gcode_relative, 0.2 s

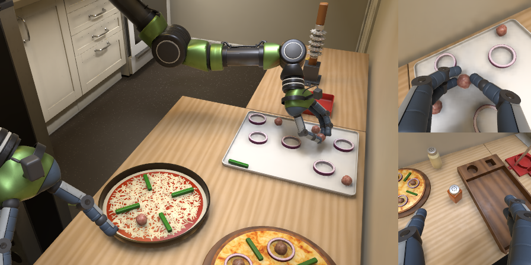R 472 -452 1027, 58 -35 -74, -42 -90 10, 126, tips 0 -75 146, 12 74 147, -12 74 147. L 799 216 849, 67 -17 -72, -47 -85 -24, 16, tips 0 17 145, 12 -14 146, -12 -18 147. Base. Camera 741 -688 1439, -26 78 -57, 95 32 0

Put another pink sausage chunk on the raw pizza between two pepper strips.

T2 G91 G1 X-25.9 Y-33.6 Z10.2 A0.1 B-0.2 C-0.3 S0.7
